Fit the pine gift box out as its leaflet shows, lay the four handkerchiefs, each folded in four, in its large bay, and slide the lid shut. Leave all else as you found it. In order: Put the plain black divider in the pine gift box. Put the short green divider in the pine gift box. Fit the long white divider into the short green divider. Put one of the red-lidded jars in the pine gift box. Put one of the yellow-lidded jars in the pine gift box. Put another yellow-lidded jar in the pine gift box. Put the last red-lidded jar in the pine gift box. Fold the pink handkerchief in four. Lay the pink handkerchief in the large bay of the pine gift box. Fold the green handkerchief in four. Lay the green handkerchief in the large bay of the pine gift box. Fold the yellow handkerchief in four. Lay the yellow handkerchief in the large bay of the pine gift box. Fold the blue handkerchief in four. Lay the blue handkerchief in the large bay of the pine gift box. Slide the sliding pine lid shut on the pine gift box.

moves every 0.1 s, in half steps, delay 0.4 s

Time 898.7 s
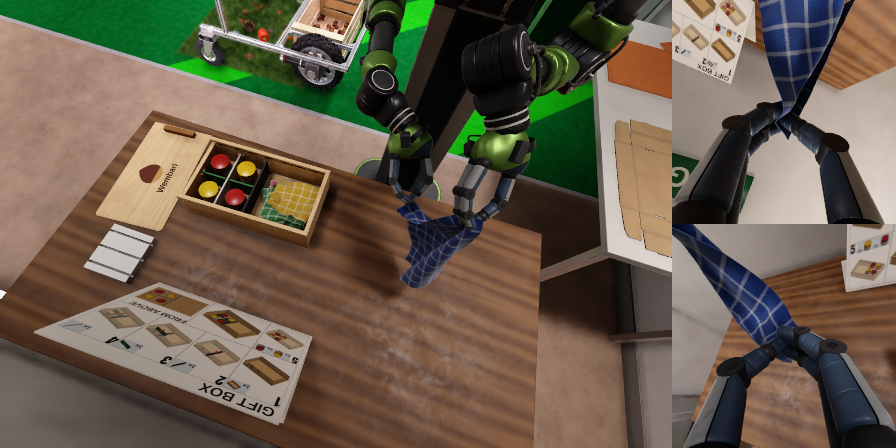C565 R550640327505551414405528511000t500497644i512501645m488504646e542599461 L564609301473561426596525486000t500503645i512498647m488494647e629600391

R509500495494496508500 L497496497498508486500
hold
L500498500
R503500500499500501500
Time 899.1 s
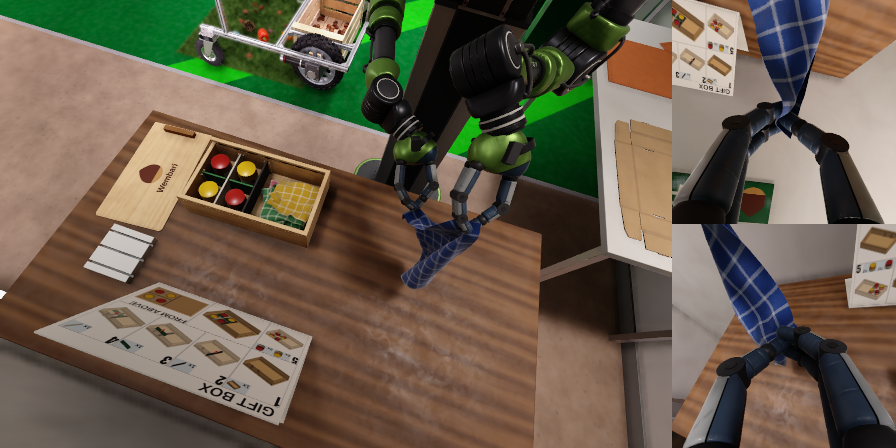C565 R553640324503544410402519506000t500497644i512501645m488504646e541599459 L563608299477564427597507476000t500503645i512498647m488494647e626600389

hold
hold
R501498501
hold
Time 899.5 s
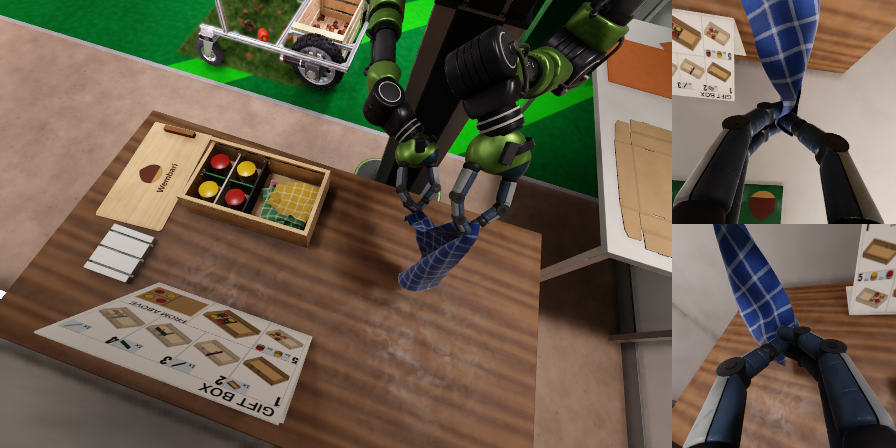C565 R554640323503542409401516503000t500497644i512501645m488504646e540599458 L562608298478565427596501472000t500503645i512498647m488494647e625599389

hold
Rt500516491i500488493m500485492
Rt500506496i500497497m500494496
R500500503t500491500i500511500m500508499
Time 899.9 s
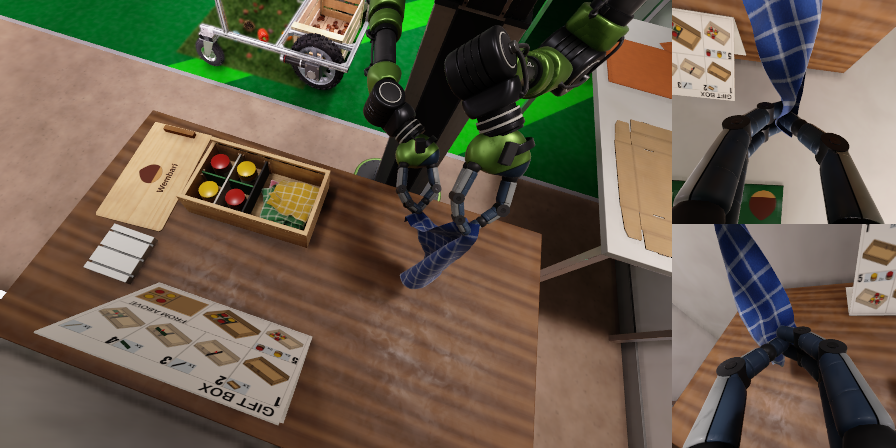C565 R554641323503541409401516504000t500497644i512501645m488504646e540599458 L562607298478565427596501472000t500503645i512498647m488494647e625599389

Rt500482502i500518501m500516500
Rt500481503i500517502m500517501
Rt500488502m500512502
Rm500505501
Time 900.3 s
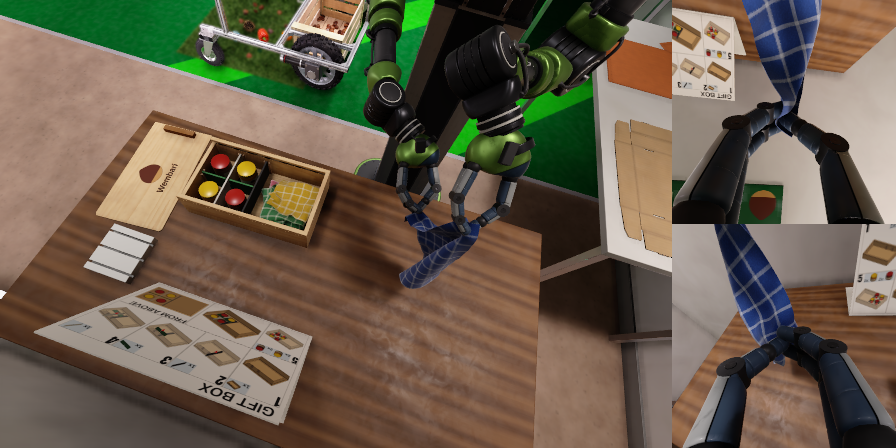C565 R554640323503541409401516504000t500497644i512501645m488504646e540599458 L562607298478565427596501472000t500503645i512498647m488494647e625599389

Rm500501500
hold
R503500503
hold
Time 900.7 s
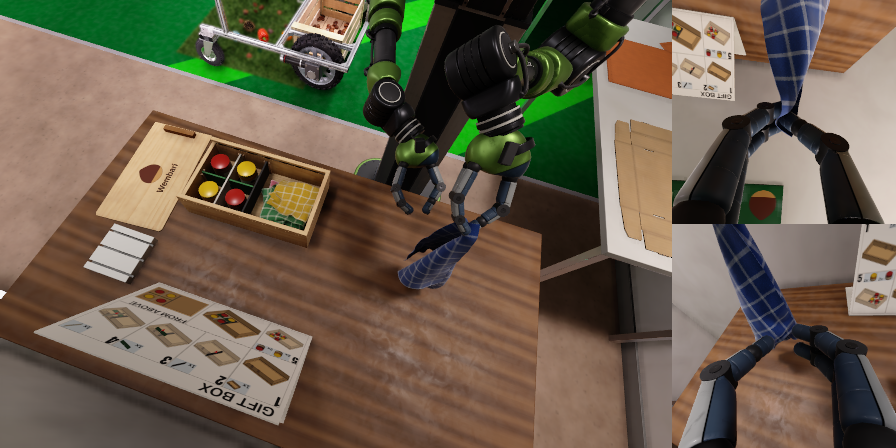C565 R554641323503541409401516504022t500479646i512518646m488519646e540599458 L562607298478565427596501472000t500503645i512498647m488494647e625599389

R501502504
R501502504t500495500i500505500m500505500
R501506507499498501500
R504510510498498504500
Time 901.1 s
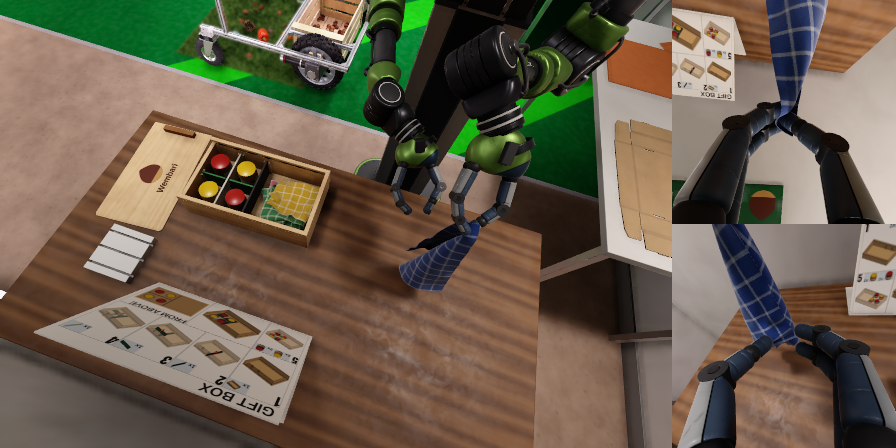C565 R554641323503541409401516504024t500479646i512520647m488520647e540599458 L562607298478565427596501472000t500503645i512498647m488494647e625599389

R505518517496494507500
R508526523494492511500
R508532526493492513500
R508534528491492514500
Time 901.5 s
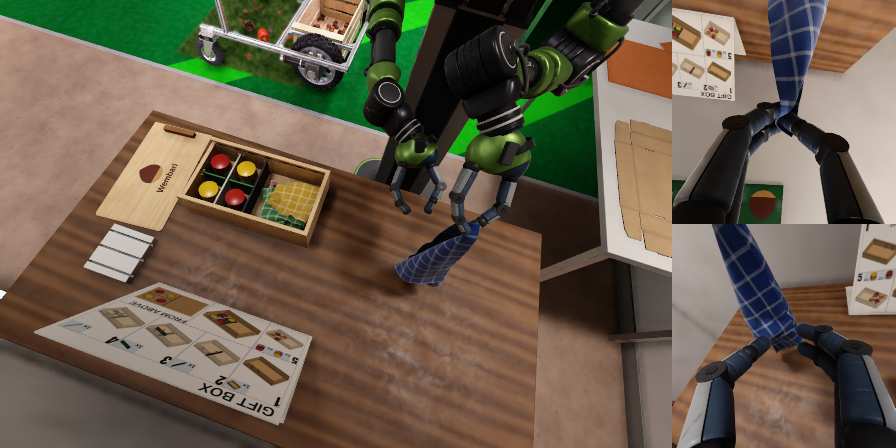C565 R554641324503541409401515503031t500475646i512523647m488523647e540599459 L562607298478565427596501472000t500503645i512498647m488494647e625599389

R508534528491490514500
R509532527491490514500
R507526521494492511500
R505518517497494508500
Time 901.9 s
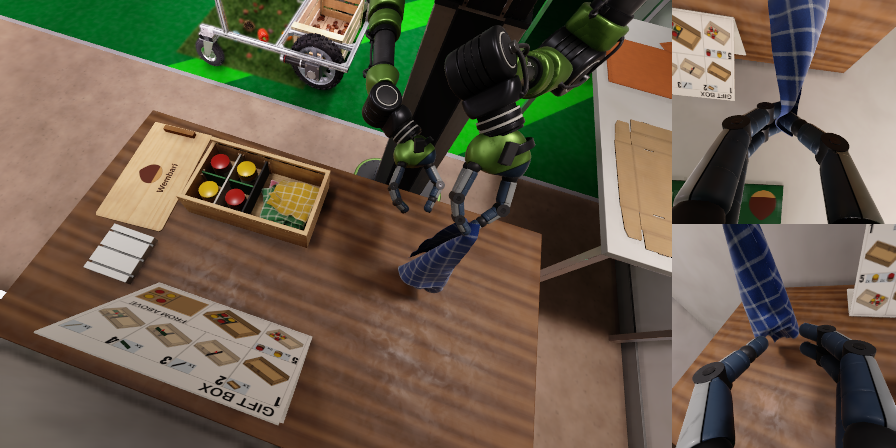C565 R555645327504539408401510499034t500474646i512525647m488525647e540599460 L562607298478565427596501472000t500503645i512498647m488494647e625599389

R504510510
R503504506
R503500503499500501500
hold
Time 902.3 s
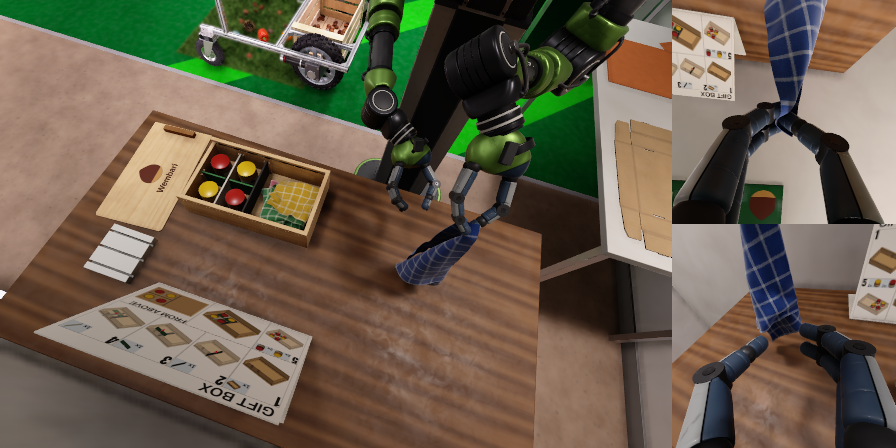C565 R556650331506535406400502494034t500474646i512525647m488525647e541598462 L562607298478565427596501472000t500503645i512498647m488494647e625599389

hold
hold
hold
hold
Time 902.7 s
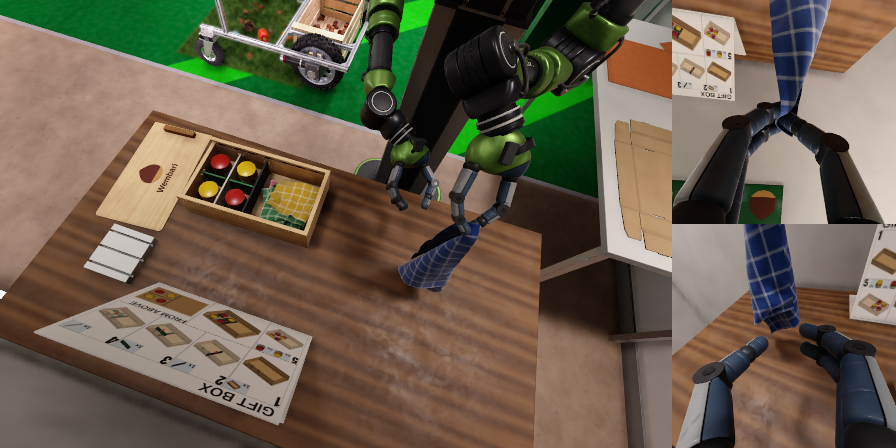C565 R556652332507534406400500493034t500474646i512525647m488525647e541598462 L562607298478565427596501472000t500503645i512498647m488494647e625599389

hold
hold
hold
hold
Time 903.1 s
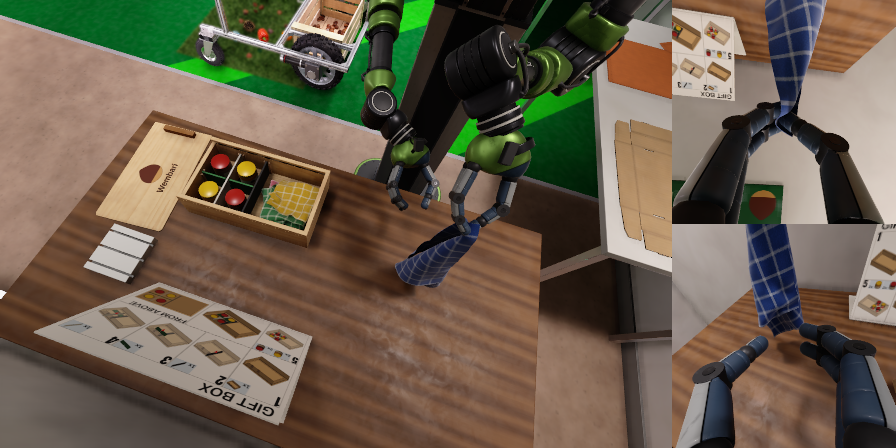C565 R556652332507534406400500493034t500474646i512525647m488525647e541598462 L562607298478565427596501472000t500503645i512498647m488494647e625599389

hold
hold
hold
hold
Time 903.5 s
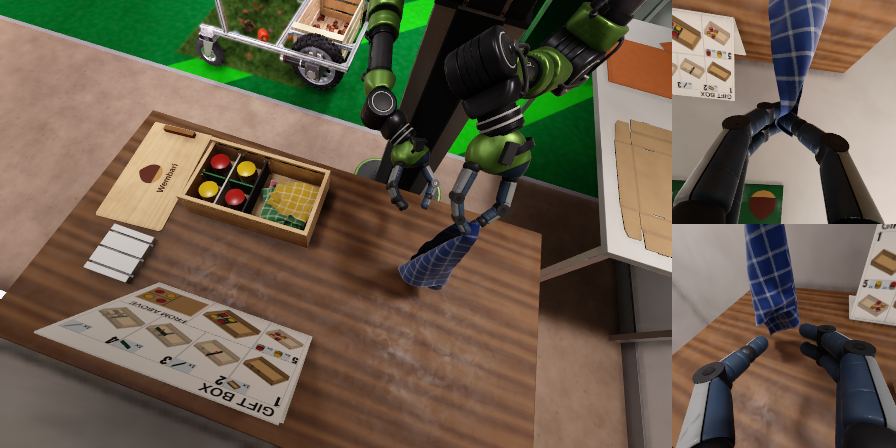C565 R556652332507534406400500493034t500474646i512525647m488525647e541598462 L562607298478565427596501472000t500503645i512498647m488494647e625599389

hold
hold
hold
hold
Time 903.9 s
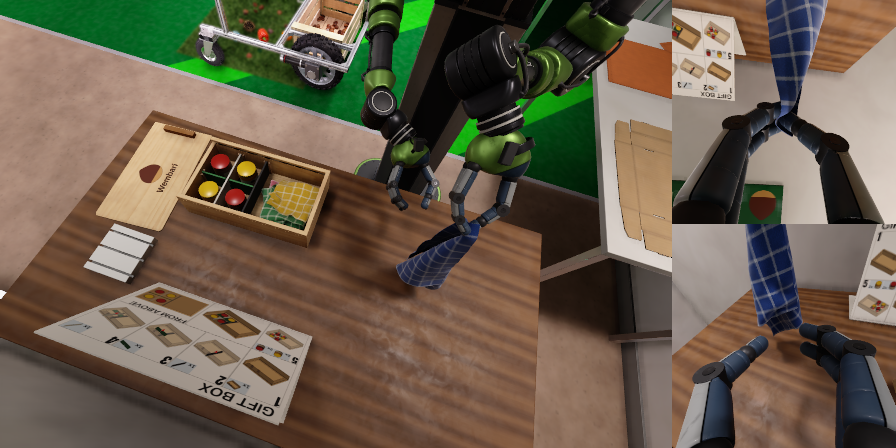C565 R556652332507534406400500493034t500474646i512525647m488525647e541598462 L562607298478565427596501472000t500503645i512498647m488494647e625599389

hold
hold
hold
hold
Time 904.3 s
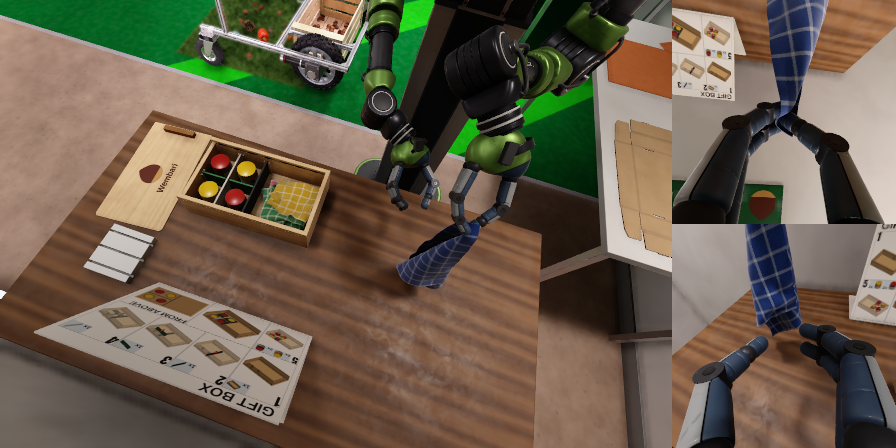C565 R556652332507534406400500493034t500474646i512525647m488525647e541598462 L562607298478565427596501472000t500503645i512498647m488494647e625599389

hold
hold
hold
hold
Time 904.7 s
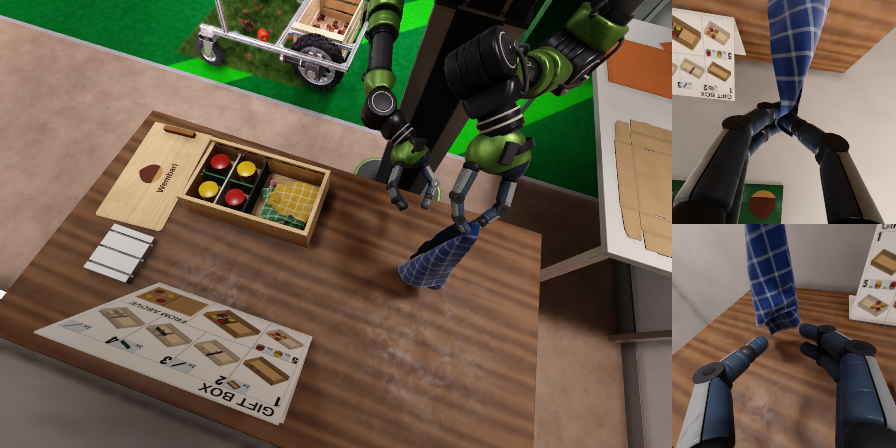C565 R556652332507534406400500493034t500474646i512525647m488525647e541598462 L562607298478565427596501472000t500503645i512498647m488494647e625599389

hold
hold
hold
hold
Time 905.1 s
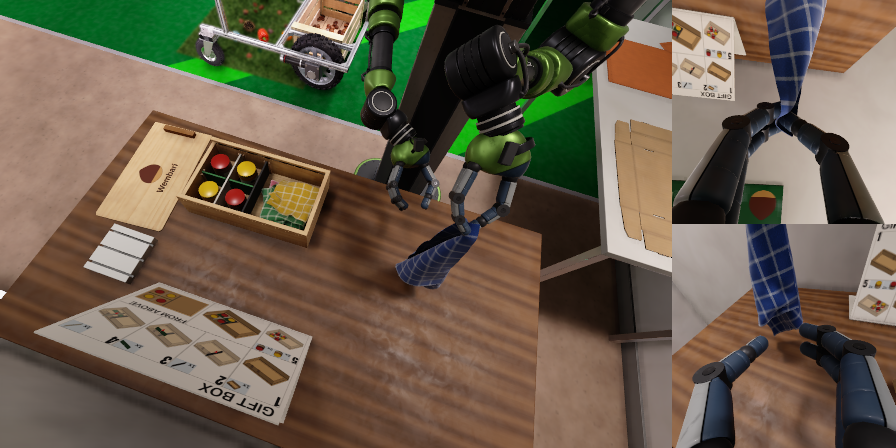C565 R556652332507534406400500493034t500474646i512525647m488525647e541598462 L562607298478565427596501472000t500503645i512498647m488494647e625599389

hold
hold
hold
hold
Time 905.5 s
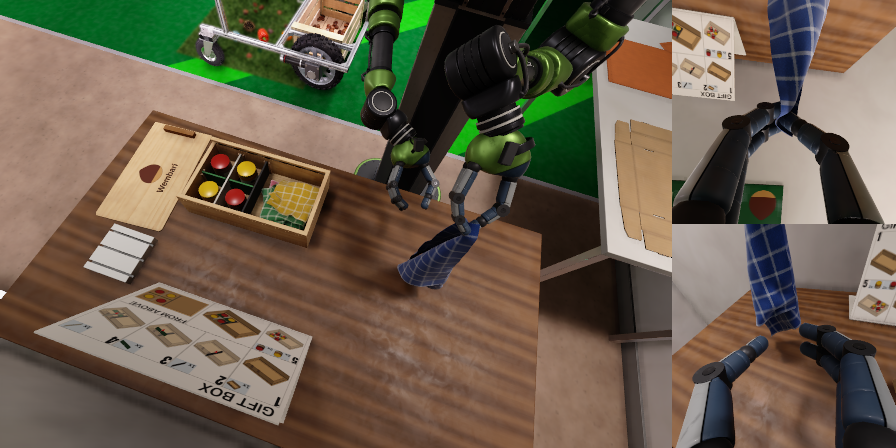C565 R556652332507534406400500493034t500474646i512525647m488525647e541598462 L562607298478565427596501472000t500503645i512498647m488494647e625599389

hold
hold
hold
R500500500 L503498503501502499500
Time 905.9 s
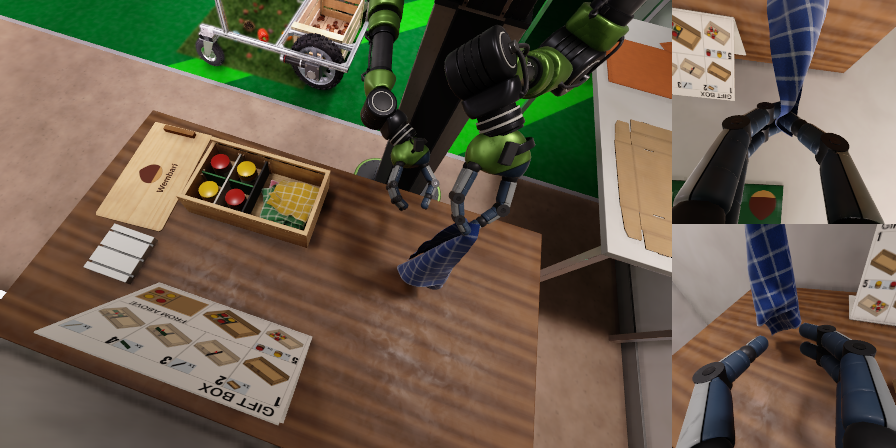C565 R556652332507534406400500493034t500474646i512525647m488525647e541598462 L562607298478565427596501472000t500503645i512498647m488494647e625599389

R500500500500498500500 L503498503501504499500
R497502500500494500500 L504500502504508496500
R497502500500490500500 L504500502507512493500
R496502498500488500500 L504500499510516493500
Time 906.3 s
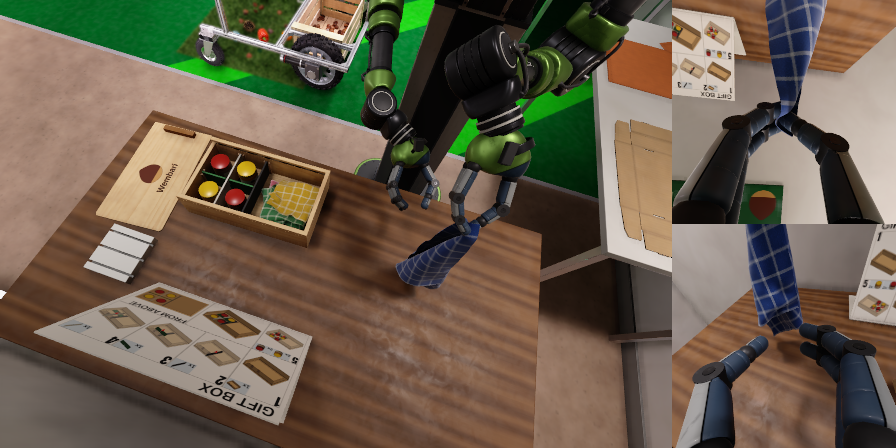C565 R556652332507534406400500493034t500474646i512525647m488525647e541598462 L562607298478565427596501472000t500503645i512498647m488494647e625599389

R496504498500486500500 L504500499512518492500
R494504497500486500500 L504500499513520490500
R494504497499484499500 L504500502513520488500
R494504497499484499500 L506500500513520488500
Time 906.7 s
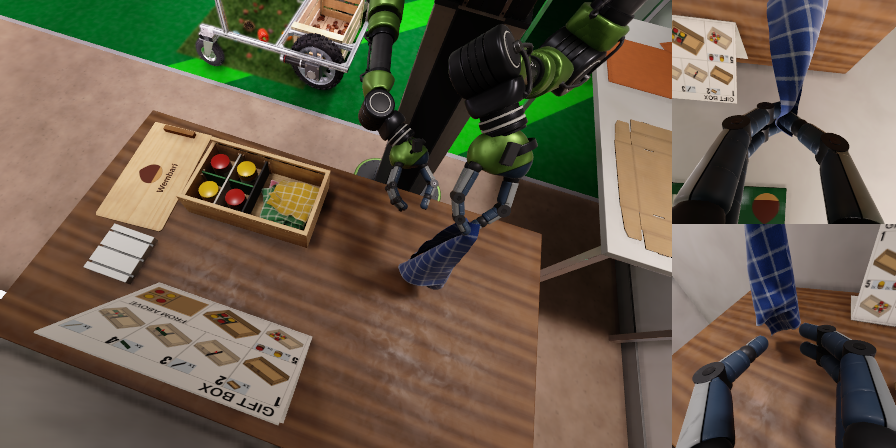C565 R556652332509534406401500490034t500474646i512525647m488525647e541599461 L562607298477567429595500469000t500503645i512498647m488494647e626599389

R493504498500484500500 L504500502513520490500
R494504497499484501500 L504498499513520490500
R494504497499484501500 L506498500513520490500
R494504497500484500500 L506500500512520489500
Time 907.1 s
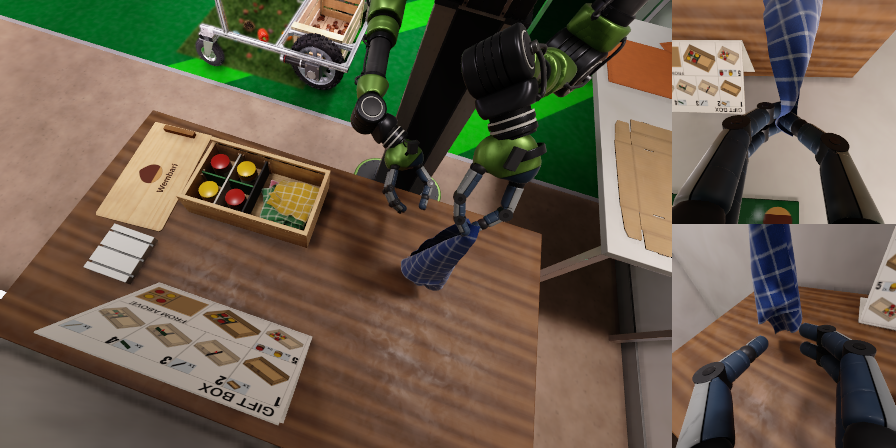C565 R555653331517534407402500482034t500474646i512525647m488525647e542599457 L563608298474573437591497459000t500503645i512498647m488494647e626599388

R493502496500484500500 L504500502513520488500
R494504497500484500500 L503500500514520489500
R494504497499484499500 L504500499514522489500
R494504497499484499500 L504500499513522490500
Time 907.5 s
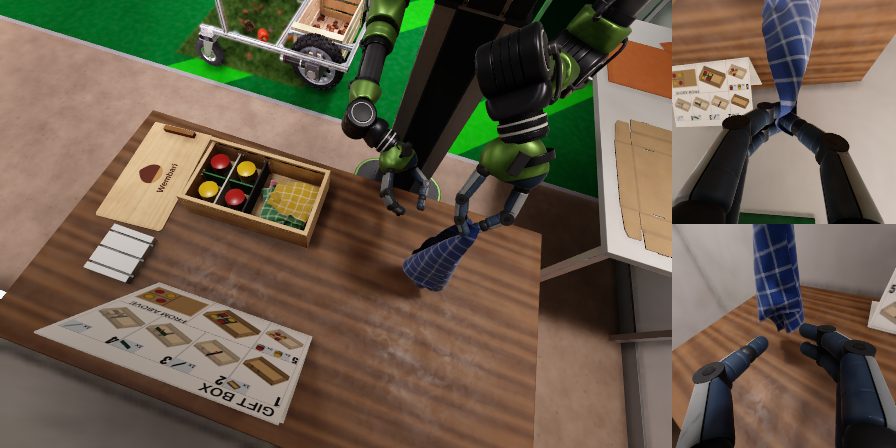C565 R554654331526533409404500473034t500474646i512525647m488525647e543600453 L563608298471579446585495448000t500503645i512498647m488494647e626599387

R493504498500484500500 L504500499512520489500
R494504497500484500500 L503500500512520489500
R494504497500484500500 L503500500513520490500
R494502497500484500500 L503500500514520489500
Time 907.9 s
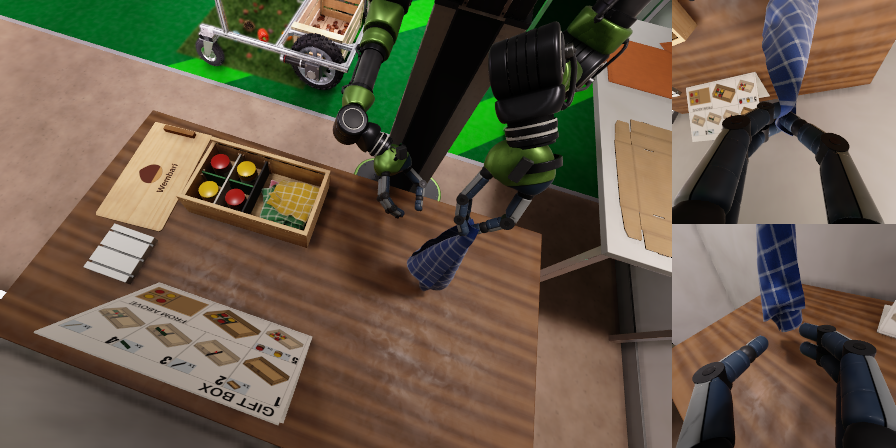C565 R553655330534533412407500464034t500474646i512525647m488525647e542601448 L564609298471585456578495438000t500503645i512498647m488494647e625599385

R494504497499484501500 L504500499513520490500
R494504497499484501500 L504500499514520489500
R494504497499484499500 L506500500513522490500
R494502497499484499500 L506500500512520489500
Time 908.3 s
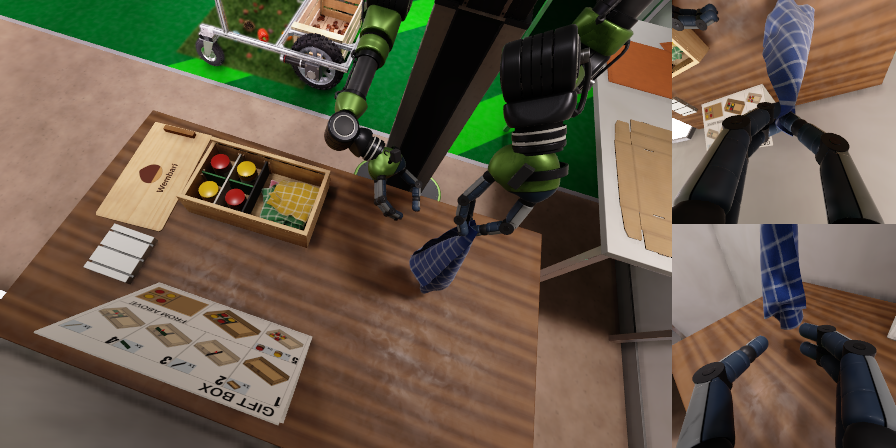C565 R552655329542532415410501456034t500474646i512525647m488525647e541601442 L564609297472589465570495429000t500503645i512498647m488494647e624598382

R494504497500484500500 L503500500512520489500
R494502497500486500500 L503500500512518489500
R496502498500488500500 L503500500512516492500
R496500498500490500500 L503498500509514495500
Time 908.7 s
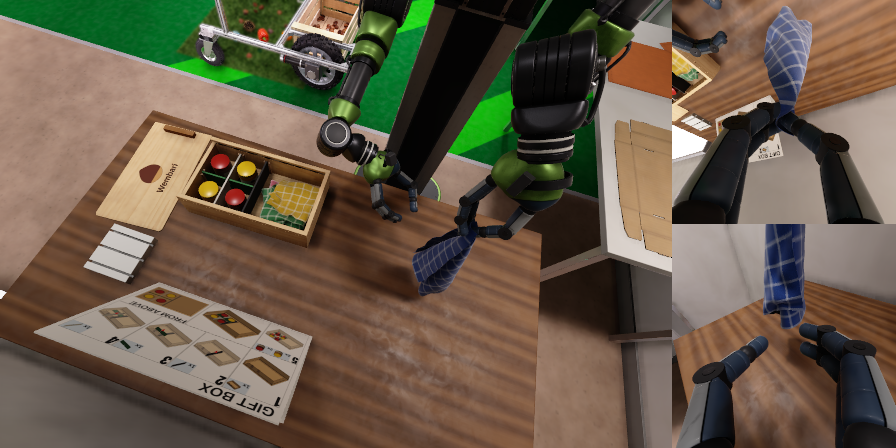C565 R551656328550531419415500448034t500474646i512525647m488525647e538602437 L564609297474593476561497421000t500503645i512498647m488494647e622597379

hold
R500500500 L503500503503506497500
L503500503501502499500
hold
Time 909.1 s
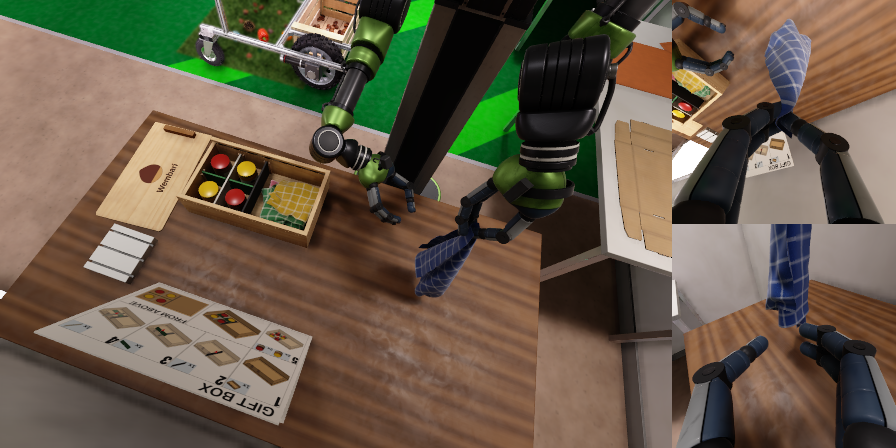C565 R550657328557531424419501441034t500474646i512525647m488525647e536601431 L565610297477596485552499415000t500503645i512498647m488494647e621596377

hold
hold
hold
hold
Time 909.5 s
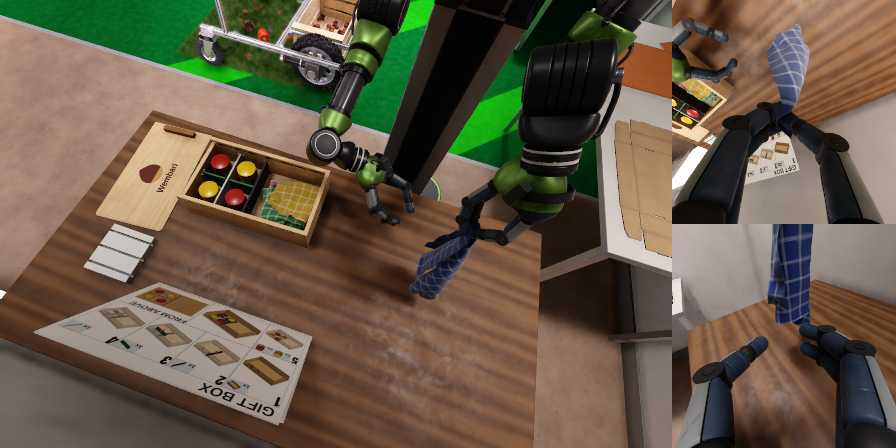C565 R550657328559531425421500438034t500474646i512525647m488525647e535601429 L565610297478597489548500412000t500503645i512498647m488494647e620596376

hold
hold
hold
hold
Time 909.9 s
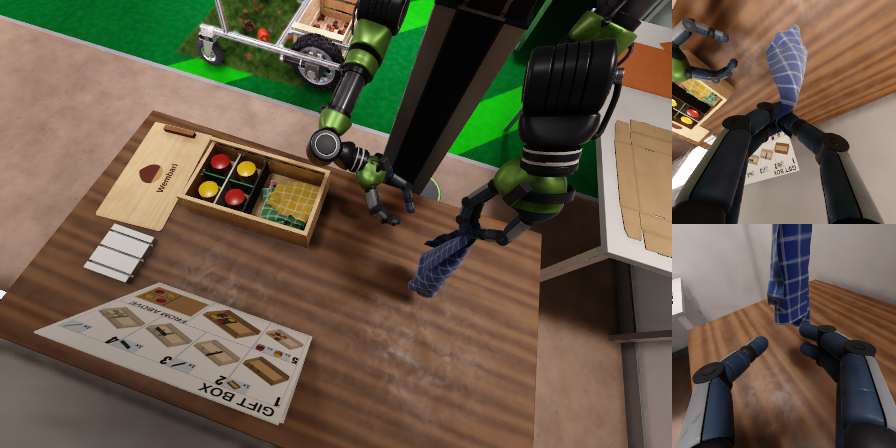C565 R550657328559531425421500439034t500474646i512525647m488525647e535601429 L565610297478597489549501413000t500503645i512498647m488494647e620595376

hold
hold
hold
hold
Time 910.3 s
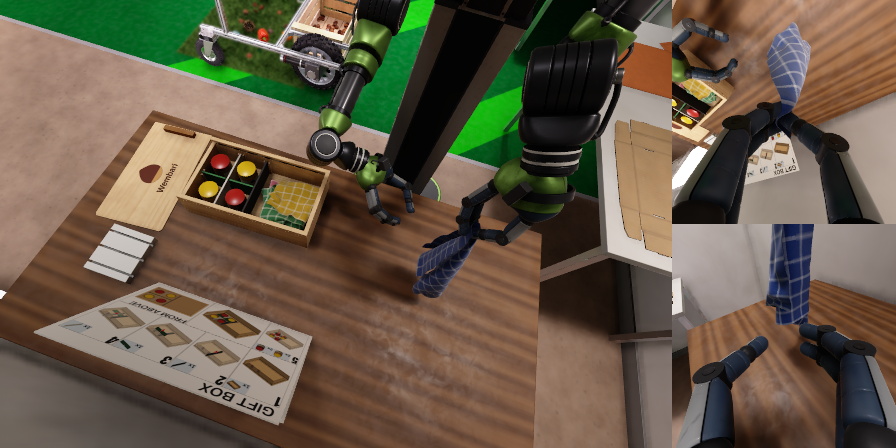C565 R550657328559531425421500439034t500474646i512525647m488525647e535601429 L565610297478597489549501413000t500503645i512498647m488494647e620595376

hold
hold
hold
hold
